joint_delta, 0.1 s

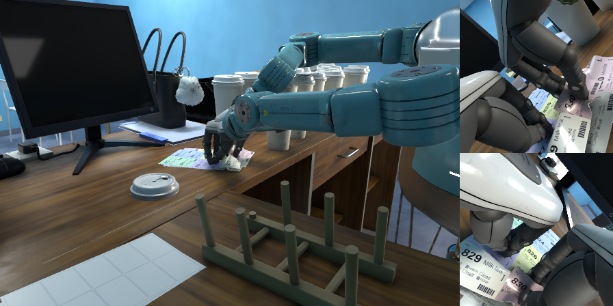R joints 93 46 -99 110 -135 80 -86, 537 -235 977, 3 -1 -100, 92 -39 3, 1, tips 14 30 123, 20 45 124, 3 47 126. L joints 82 -6 -92 53 81 -24 -3, 576 -194 974, 17 -30 -94, -46 82 -35, 0, tips 14 -47 122, 22 -47 125, 5 -48 124. Torso joints 336. Camera 644 595 1242, -12 -94 -30, -99 13 0

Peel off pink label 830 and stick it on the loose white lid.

R499500499499501499500499t502515496i500491496m501493497 L495497500492507498490500t507471483i496524486m500511494
